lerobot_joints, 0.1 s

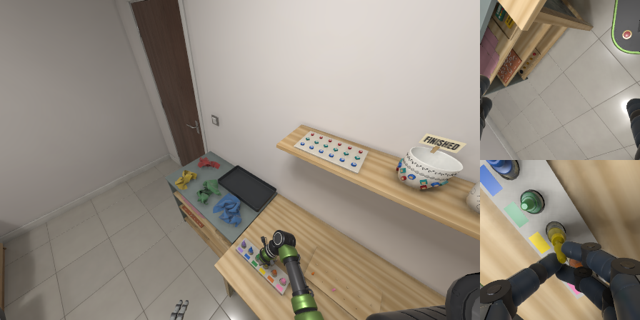R joints -3 -7 92 34 -93 75, 402 -157 901, 4 -8 -100, 28 -96 9, 0, tips 0 -7 145, 12 10 147, -12 2 145. L joints -6 -56 137 0 -92 1, 166 212 1011, 48 -5 -88, -87 8 -48, 126, tips 0 75 145, 12 -74 147, -12 -74 147. Torso joints 829. Base. Camera 115 -3 1845, 76 -3 -65, -4 -100 0
{"right_j1.pos": -2.6, "right_j2.pos": -6.7, "right_j3.pos": 92.2, "right_j4.pos": 33.8, "right_j5.pos": -93.2, "right_j6.pos": 75.4, "right_grip.pos": 0, "right_thumb_x.pos": 0.0, "right_thumb_y.pos": -6.6, "right_thumb_z.pos": 144.8, "right_index_x.pos": 11.5, "right_index_y.pos": 9.9, "right_index_z.pos": 146.5, "right_middle_x.pos": -11.5, "right_middle_y.pos": 1.9, "right_middle_z.pos": 144.5, "left_j1.pos": -6.0, "left_j2.pos": -56.3, "left_j3.pos": 137.3, "left_j4.pos": 0.3, "left_j5.pos": -92.3, "left_j6.pos": 0.8, "left_grip.pos": 100, "left_thumb_x.pos": 0.0, "left_thumb_y.pos": 75.2, "left_thumb_z.pos": 145.4, "left_index_x.pos": 11.5, "left_index_y.pos": -74.1, "left_index_z.pos": 146.5, "left_middle_x.pos": -11.5, "left_middle_y.pos": -74.1, "left_middle_z.pos": 146.5, "t1.pos": 829.2, "forward.pos": 0.0, "left.pos": 0.0, "turn_left.pos": 0.0}

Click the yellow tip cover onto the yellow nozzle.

{"right_j1.pos": -2.7, "right_j2.pos": -6.5, "right_j3.pos": 90.0, "right_j4.pos": 33.6, "right_j5.pos": -91.3, "right_j6.pos": 74.3, "right_grip.pos": 0, "right_thumb_x.pos": 0.0, "right_thumb_y.pos": 2.2, "right_thumb_z.pos": 140.9, "right_index_x.pos": 11.5, "right_index_y.pos": -1.5, "right_index_z.pos": 142.0, "right_middle_x.pos": -11.5, "right_middle_y.pos": -1.7, "right_middle_z.pos": 143.2, "left_j1.pos": -6.0, "left_j2.pos": -56.3, "left_j3.pos": 137.3, "left_j4.pos": 0.3, "left_j5.pos": -92.3, "left_j6.pos": 0.8, "left_grip.pos": 100, "left_thumb_x.pos": 0.0, "left_thumb_y.pos": 75.2, "left_thumb_z.pos": 145.4, "left_index_x.pos": 11.5, "left_index_y.pos": -74.1, "left_index_z.pos": 146.5, "left_middle_x.pos": -11.5, "left_middle_y.pos": -74.1, "left_middle_z.pos": 146.5, "t1.pos": 829.2, "forward.pos": 0.0, "left.pos": 0.0, "turn_left.pos": 0.0}
